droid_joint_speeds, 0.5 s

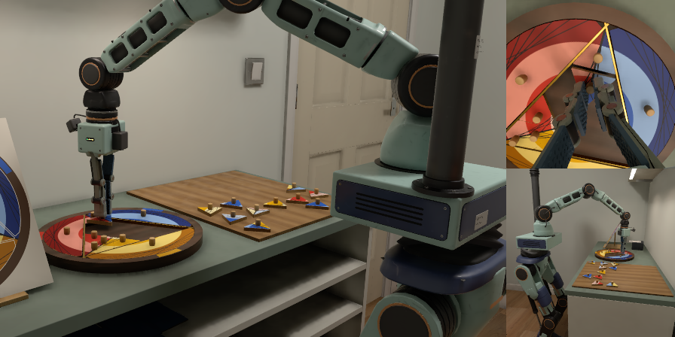R joints -36 58 -13 68 14 55 -8, 582 305 60, 1 1 -100, 49 -87 0, 10. Torso joints 397. Base. Camera -410 918 410, 66 -72 -22, -73 -68 4

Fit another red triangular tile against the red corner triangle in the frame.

[0.01, 0.04, 0.01, -0.02, 0.00, -0.02, 0.00, 0.95, 0.000, 0.000, 0.000, 0.000]
